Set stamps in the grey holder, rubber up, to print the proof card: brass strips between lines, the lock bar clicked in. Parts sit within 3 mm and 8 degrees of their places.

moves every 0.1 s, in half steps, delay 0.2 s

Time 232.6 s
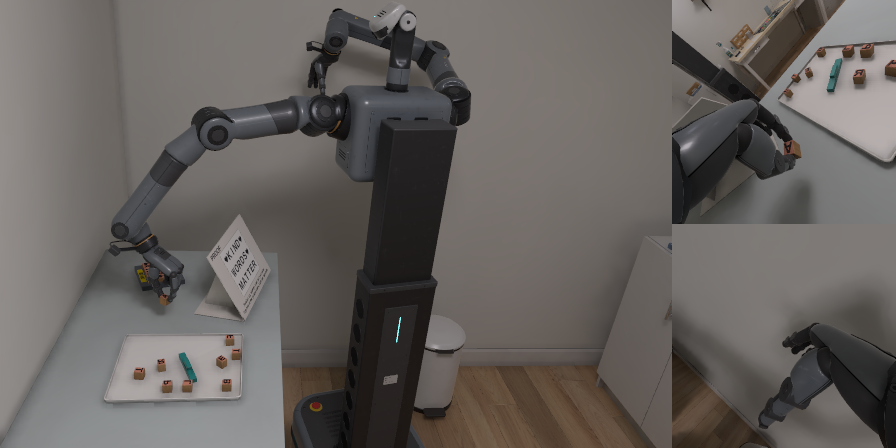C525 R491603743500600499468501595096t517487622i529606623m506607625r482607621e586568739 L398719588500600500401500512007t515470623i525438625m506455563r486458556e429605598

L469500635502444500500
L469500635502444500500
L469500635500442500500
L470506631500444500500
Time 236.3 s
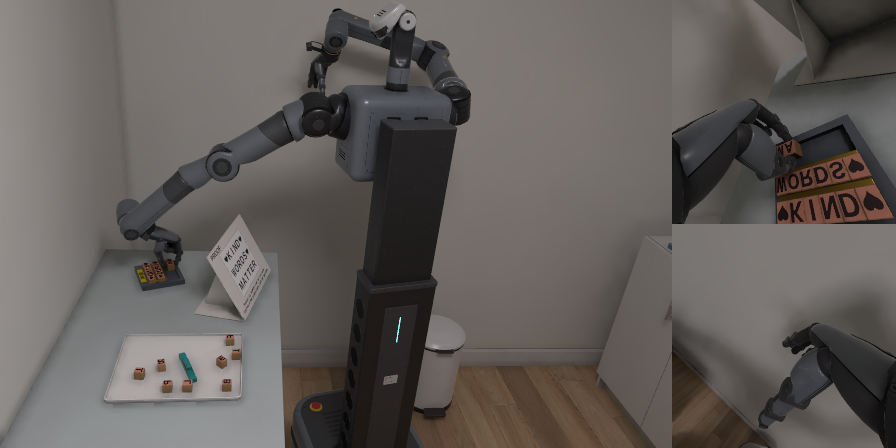C525 R491603743500600499468501595096t517487622i529606623m506607625r482607621e586568739 L383733651503600503424504435012t516474623i525435625m506455563r486458556e429634627

L501450494500496500500t501500500m500501507r500501506
L505448472500484500500m500500506r500501505
L511454445498470498500r500501505
L515472411498452498500
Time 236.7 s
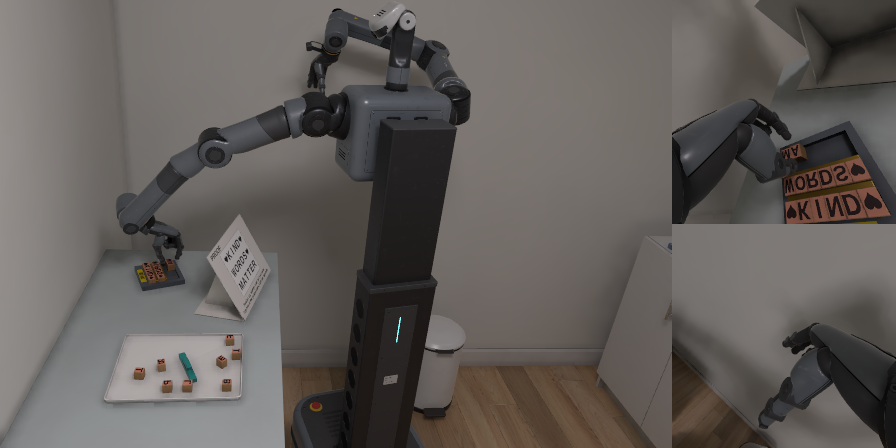C525 R491603743500600499468501595096t517487622i529606623m506607625r482607621e586568739 L383725650503600503426504433017t516477623i526431625m506457571r487459563e423617621

L518488387500438498500
L520498371498430500500
L518500369498430500500
L518500369498428500500
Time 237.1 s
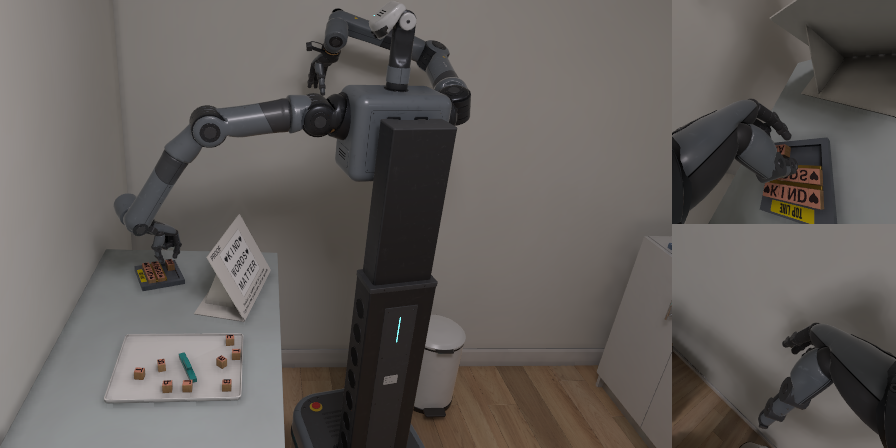C525 R492603743500600499468501595096t517487622i529606623m506607625r482607621e586568739 L386720630503600502457503410017t517477623i526431625m506456574r487460566e424602608

L518500371498428500500
L518500369496428500500
L518500367496428500500
L518502367498430502500
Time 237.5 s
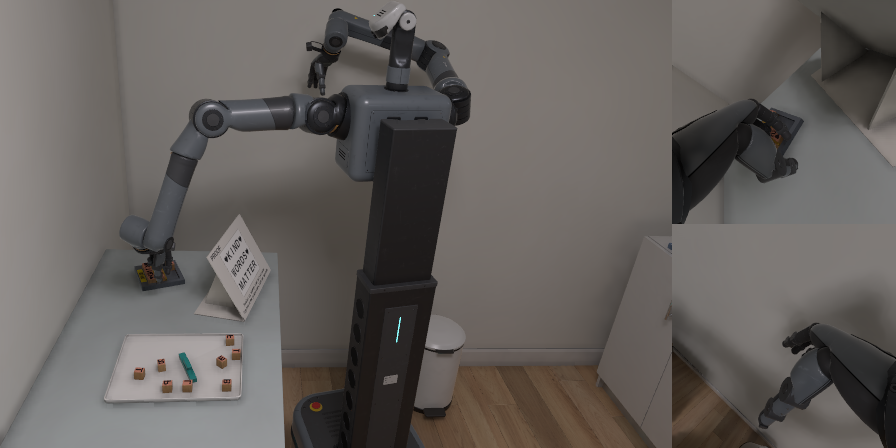C525 R491603743500600499468501595096t517487622i529606623m506607625r482607621e586568739 L390720601503600502509502400017t517477623i526431625m506456574r487460567e427598601

L518502369498430502500
L518502369498428500500
L516500369498428500500
L518500369498428502500e517530476
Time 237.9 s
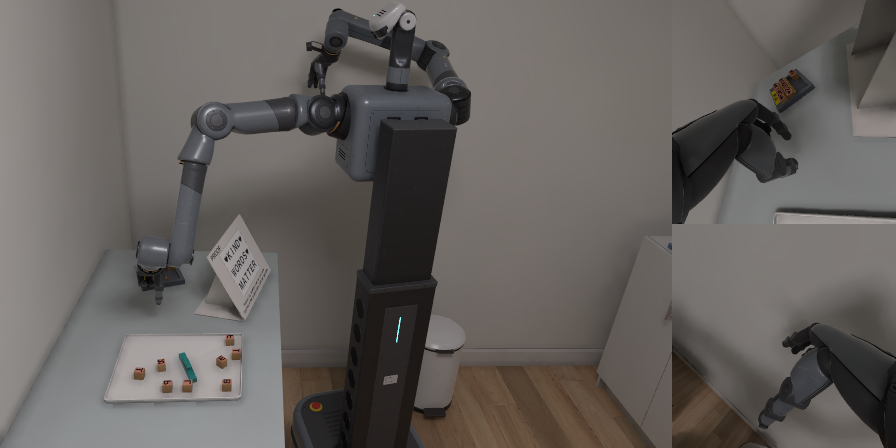C525 R491603743500600499468501595096t517487622i529606623m506607625r482607621e586568739 L394719570502600501564500423017t517477623i526431625m506456574r487460567e430601594

L518502369498428502500e521530474
L516502371498428502500e524534469
L516504369496430500500
L515512377498432502500
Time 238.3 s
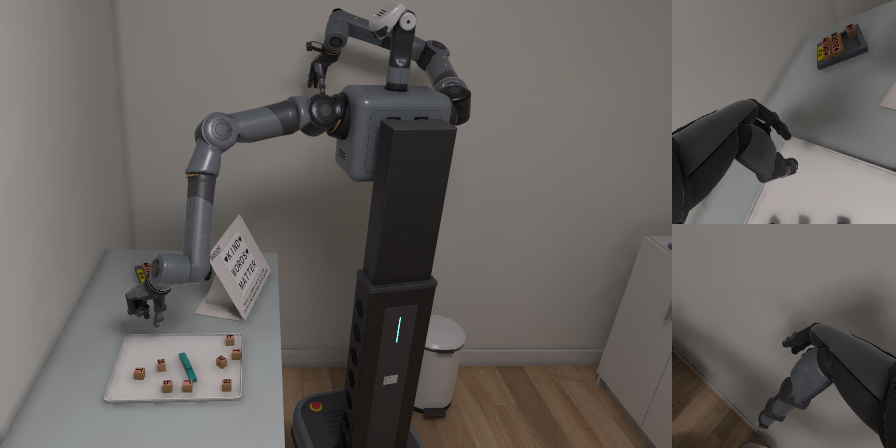C525 R492603743500600499468501595096t517487622i529606623m506607625r482607621e586568739 L397719545501600501592499460017t517477623i526431625m506456574r487460567e435607588

L514522387498436502500
L512526417498452502500
L506522448498470502500
L501514478
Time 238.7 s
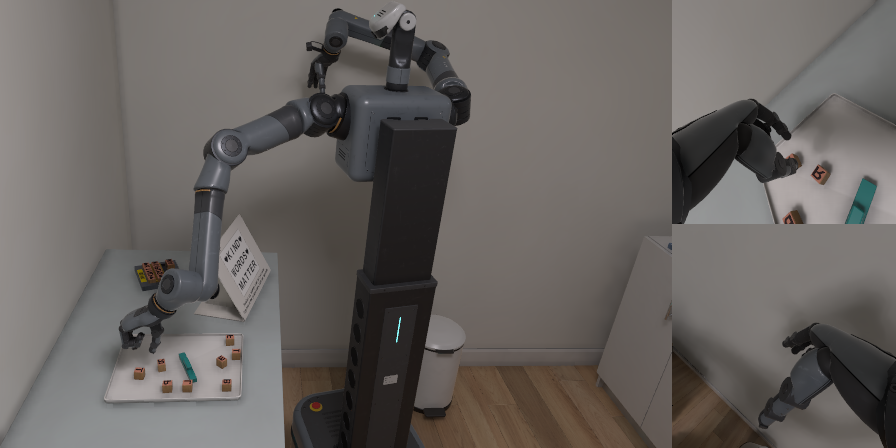C525 R492603743500600499468501595096t517487622i529606623m506607625r482607621e586568739 L401722519501600501600499507017t517477623i526431625m506456574r487460567e443616581

L499506496498496500500
L498502502
hold
L500502502
